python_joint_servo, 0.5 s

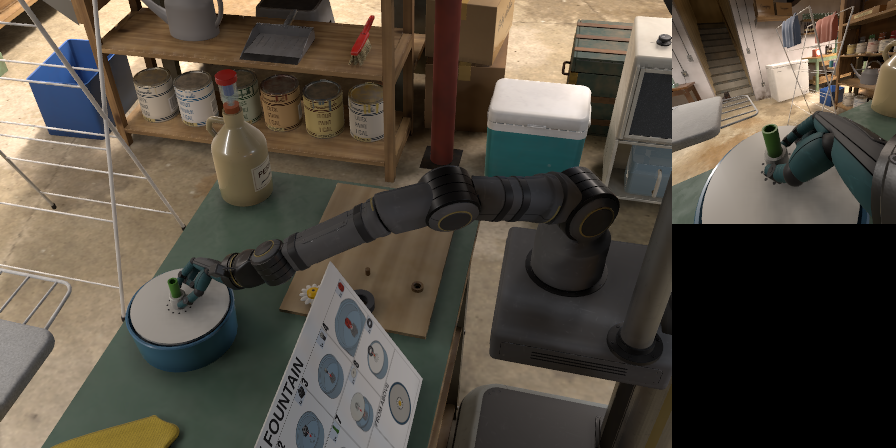R joints -34 64 -18 54 118 -17 -26, 736 261 99, 60 54 -60, 68 -73 2, 15, tips 13 19 104, 13 55 105, 6 37 52. Torso joints 521. Base. Camera 151 1020 1063, 25 -70 -67, -96 -28 -6
arm.servo_j([-0.601, 1.122, -0.321, 0.947, 2.063, -0.292, -0.462])
arm.gripper.move(0.015)
arm.move_thumb(0.013, 0.019, 0.104)
arm.move_index(0.013, 0.055, 0.105)
arm.move_middle(0.006, 0.037, 0.052)
torso.move(0.521)
base.move(0.000, 0.000, 0.000)

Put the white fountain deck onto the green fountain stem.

arm.servo_j([-0.598, 1.144, -0.326, 0.930, 2.061, -0.283, -0.442])
arm.gripper.move(0.000)
arm.move_thumb(0.015, 0.037, 0.100)
arm.move_index(0.015, 0.039, 0.100)
arm.move_middle(0.006, 0.038, 0.052)
